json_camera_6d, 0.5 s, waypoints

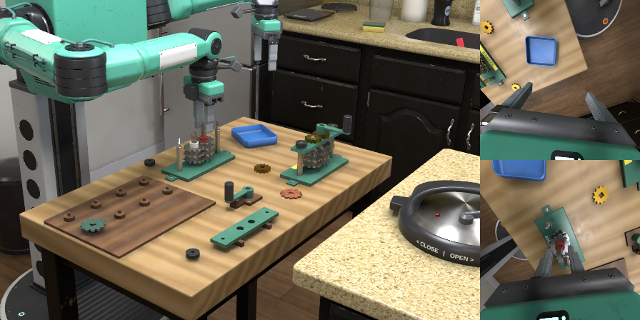R -91 -87 1693, -1 92 40, 62 32 -72, 32. L 70 -280 1898, -1 92 38, -31 -37 88, 110. Base. Camera 699, 1 -92 -40
{"right": {"position": [-0.091, -0.087, 1.693], "rotation": [0.782, -0.242, 0.574, 0.623, 0.317, -0.715], "gripper": 0.032}, "left": {"position": [0.070, -0.280, 1.898], "rotation": [-0.951, 0.109, -0.288, -0.308, -0.367, 0.878], "gripper": 0.110}, "base": [0.000, 0.000, 0.000]}

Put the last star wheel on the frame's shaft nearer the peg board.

{"right": {"position": [-0.130, -0.087, 1.619], "rotation": [0.809, -0.227, 0.543, 0.588, 0.327, -0.739], "gripper": 0.061}, "left": {"position": [0.070, -0.280, 1.898], "rotation": [-0.951, 0.109, -0.288, -0.308, -0.367, 0.878], "gripper": 0.110}, "base": [0.000, 0.000, 0.000]}
